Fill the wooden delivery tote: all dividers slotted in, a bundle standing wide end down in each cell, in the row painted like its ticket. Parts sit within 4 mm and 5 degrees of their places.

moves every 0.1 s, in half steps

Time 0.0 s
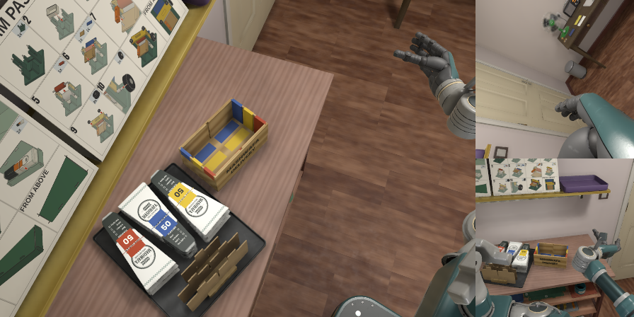C563 R587705425424499566560538570096t515488623i521606624m504606625r487607622l472604602e685714369

R498498498
hold
Ri501500500r500489501l500498501
Ri502500500m501500500r500458494l502476507
Ri502500500m502500500r502437467l506446496
Rm502500500r503449447l507439468
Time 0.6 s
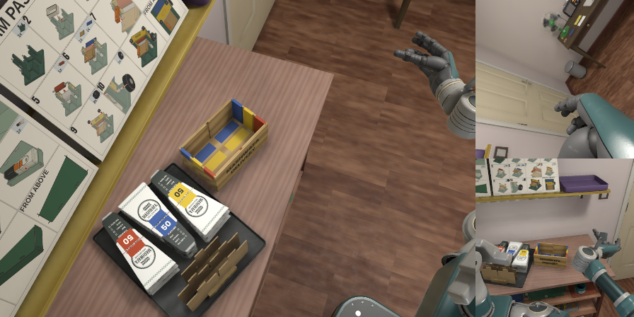C563 R587705425424499566560538570096t515488623i523605624m505606625r488563614l474577609e685714369

Rr502476456l505461455
Rr501496479l501489465
Rl500501484
Ri501498501r500501496l500501494
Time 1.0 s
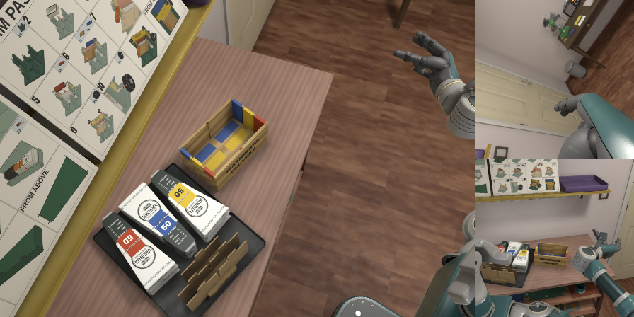C563 R587705425424499566560538570096t515488623i523606624m506606625r490539570l478539563e685714369

Rt500506501i500491501m500494500r500501496l501500497
R498498496t500511501i500486501m500488500
Rt500511501i500488500m500488500
Rt500512500i500490500m500488500
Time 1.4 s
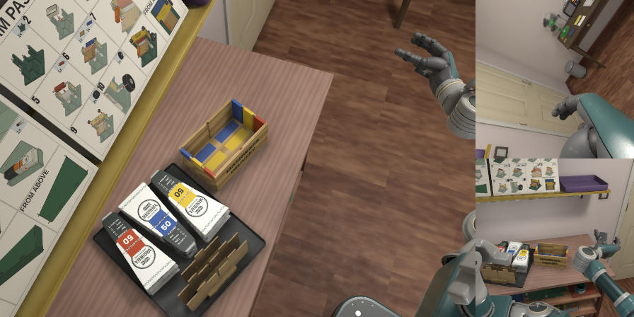C563 R587705425424499566560538570081t515498624i523592626m506596625r490540566l479539560e685714369

R498498498t500513500i500489500m500488500
Rt500513500i500489500m500488500
Rt500513500i500489500m500488500
Rt500511500i500488500m500488500
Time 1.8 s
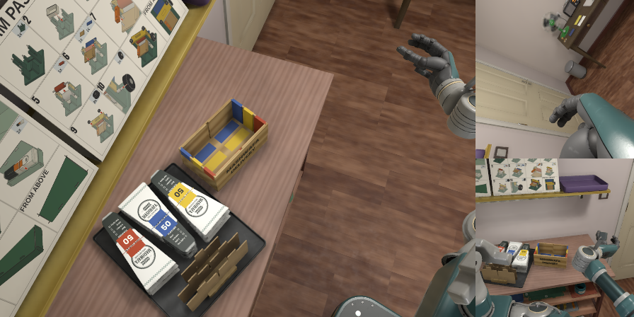C563 R587705425424499566560538570052t515513624i523579626m506581625r490540566l479539560e685714369

Rt500510500i500495500m500488500
R496498494t500508500i500494500m500495500
Rt500502500m500496500
Rt500503500
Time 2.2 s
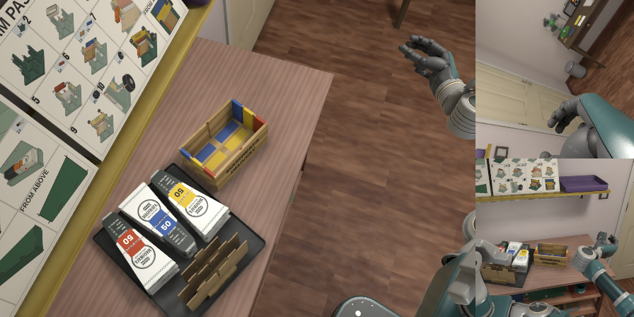C563 R587705425424499566560538570033t515523624i523570626m506571625r490540566l479539560e685714369

Rt500506499i500496499m500494499r500500499l500500499
Rt500502500i500499500m500499500r500501500
Rr500501500 B501500500
Ri500502500r500500501 B508502503
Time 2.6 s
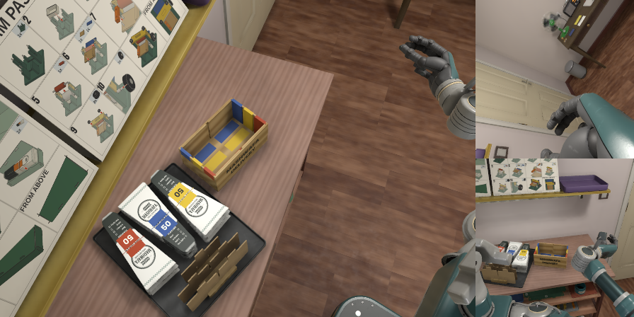C563 R587705425424499566560538570028t515525624i523568626m506568625r490541566l479539559e685714369

Ri500501500 B521504506
B535508511
B546510514
R488502503r500500499 B553512517
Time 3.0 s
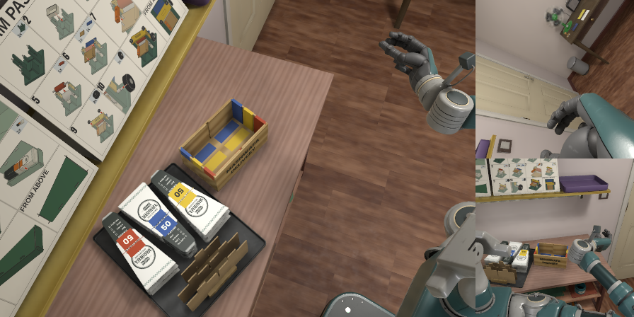C563 R572705429423499563558538572029t515525624i523569625m506569625r490540567l479539559e670714377

B555512517
B552511516
B545510514
B534508511
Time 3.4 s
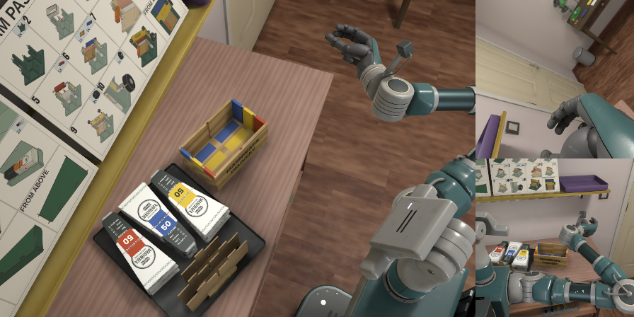C563 R544705435420499560555538574030t515525624i523569626m506569625r490540566l479539559e646714387

B521505506
hold
hold
hold
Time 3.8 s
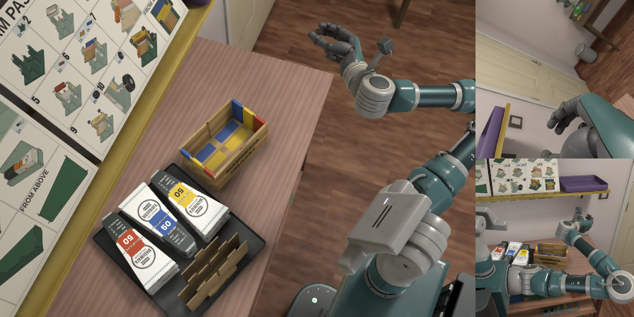C563 R537705436419499559554538575030t515525624i523569626m506569625r490540566l479539559e640714388

hold
hold
hold
hold
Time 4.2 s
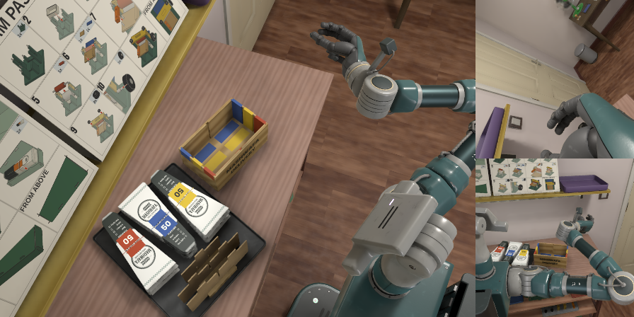C563 R538705436419499559554538575030t515525624i523569626m506569625r490540566l479539559e640714389

hold
hold
hold
R494504496498498500500
R486512495494496504500
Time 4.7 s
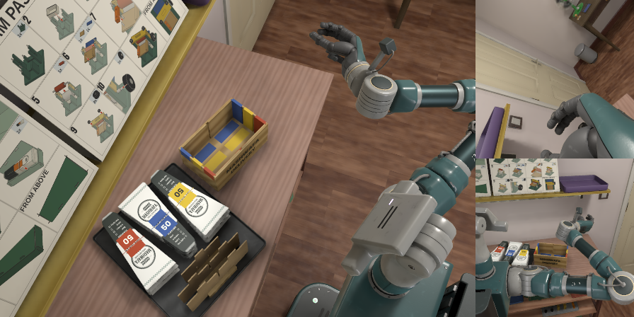C563 R538705436419499559554538575030t515525624i523569626m506569625r490540566l479539559e640714389

R476524492488494505500
R467538490481490509500
R457552485473486510500
R448562476465484512500
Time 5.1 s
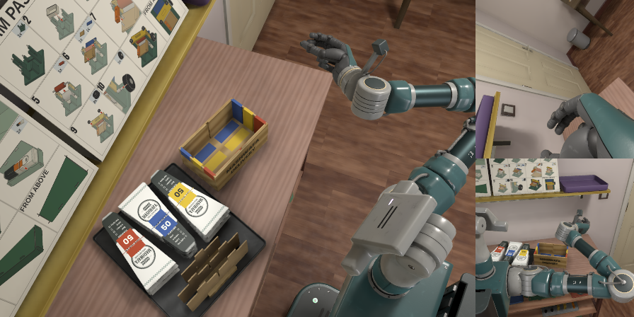C563 R531713434415502553547550573030t515525624i523569626m506569625r490540566l479539559e637716392

R438572468459482513500
R429584457453482515500
R424592442445480516500
R421600426437480516500
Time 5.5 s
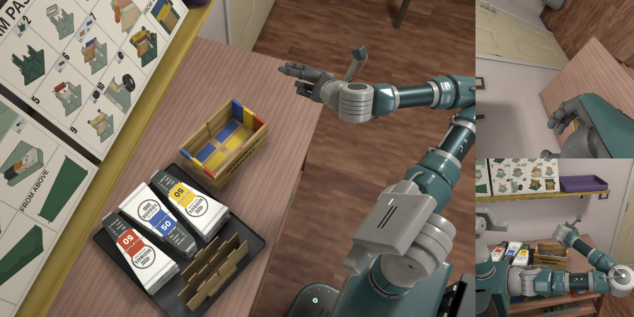C563 R517730426409508540531576557030t515525624i523569626m506569625r490540566l479539559e630721400

R420602410429480515500
R419604392423480511500
R423600372415482508500
R427594348405484505500
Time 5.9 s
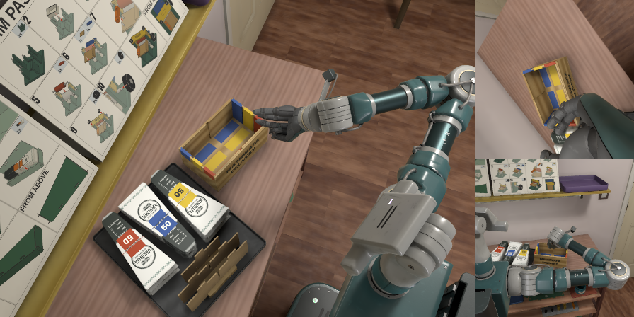C563 R501751405404516521519598512030t515525624i523569626m506569625r490540566l479539559e618729409

R432574329396486503500
R439540321390488502500e424538531
R444500328386492502500e430526523
R447464342384498502500e431516517
